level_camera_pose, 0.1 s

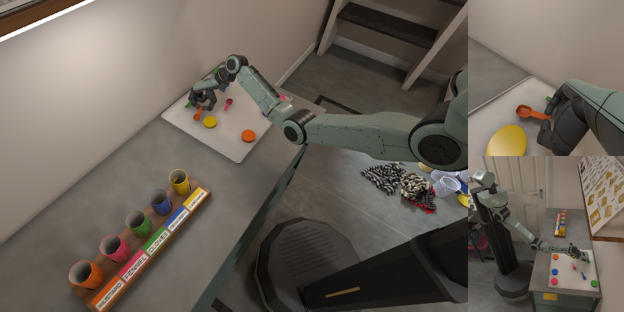R -113 802 784, -12 96 -26, -92 -1 40, 2, tips 22 40 128, 24 69 131, 8 53 84, -13 48 74. Base. Camera 822, 3 83 56, 100 -4 0
R472701446488596474408499540002t500500500i500500500m500500500r500500500 B500500500

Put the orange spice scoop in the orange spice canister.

R470691441492598480406499533000t500503499i500497499m500500499r500500499
